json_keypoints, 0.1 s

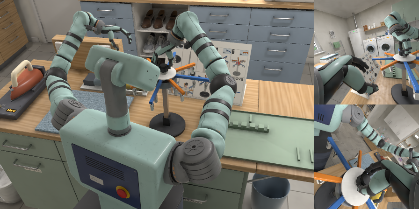R 452 89 1210, -1 -3 -100, -48 88 -2, 30, tips 12 19 104, 20 61 105, 5 62 105. L 516 327 1229, -18 -61 -77, -78 56 -26, 48, tips 13 -9 104, 18 -70 105, 3 -70 105. Base. Camera -454 -434 1879, 65 41 -64, 48 -87 -7
{"right": {"points": [452.5, 92.2, 1329.6, 463.7, 66.9, 1210.1, 439.7, 111.0, 1209.1], "thumb": [11.9, 18.9, 104.2], "index": [20.1, 60.9, 105.3], "middle": [5.2, 62.4, 105.1]}, "left": {"points": [537.8, 399.8, 1321.7, 489.9, 346.2, 1219.9, 542.9, 307.9, 1237.6], "thumb": [12.7, -9.4, 104.3], "index": [17.8, -69.7, 105.1], "middle": [3.4, -69.8, 105.3]}, "base": [0.0, 0.0, 0.000]}

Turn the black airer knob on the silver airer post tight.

{"right": {"points": [453.1, 90.3, 1330.1, 452.7, 71.2, 1210.3, 449.8, 106.3, 1209.9], "thumb": [14.9, 40.3, 98.2], "index": [19.1, 50.5, 102.8], "middle": [5.2, 50.9, 101.6]}, "left": {"points": [548.0, 359.2, 1314.4, 488.1, 299.4, 1222.9, 544.6, 263.7, 1234.3], "thumb": [12.9, -9.1, 104.4], "index": [17.7, -69.8, 105.1], "middle": [3.4, -70.0, 105.8]}}
